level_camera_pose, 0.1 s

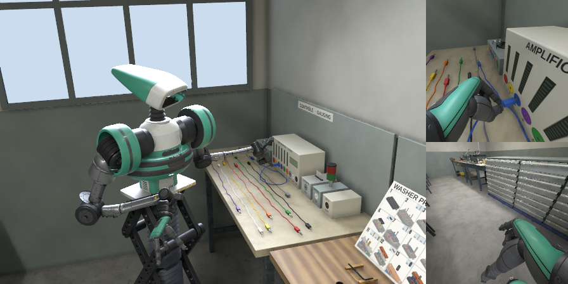R -186 759 1096, 43 80 -41, -70 1 -72, 72, tips 15 -12 123, 15 106 124, 6 43 74, -10 40 66, -22 39 60. L 313 794 2021, 57 81 14, 23 0 -97, 0, tips 15 -38 124, 16 -53 126, 6 -43 70, -10 -40 62, -21 -39 56. Base. Camera 850, -1 30 95, 100 5 0
R453690524543580459430501428072t500500500i500500500m500500500r500500500l500500500 L578698755557581514523500403000t500500500i500500500m500500500r500500500l500500500 B500500500

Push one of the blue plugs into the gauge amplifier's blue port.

R454690524543580459430501428071 L580699756557581514523500403000t504467483i508535479m500500498r500500497l500500498
